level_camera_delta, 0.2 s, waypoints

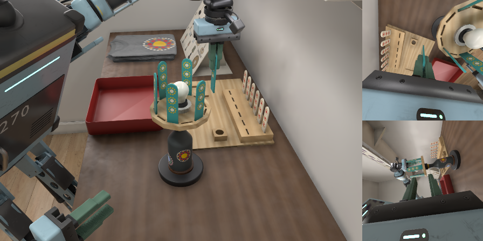R -146 466 353, 61 1 79, 0 100 -1, 30. L 88 381 750, -1 100 0, -98 0 -21, 3. Base. Camera 695, 0 61 79, 100 1 0

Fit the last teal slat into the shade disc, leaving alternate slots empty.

R499500500500500499500 L475470430500500500497 B500500500
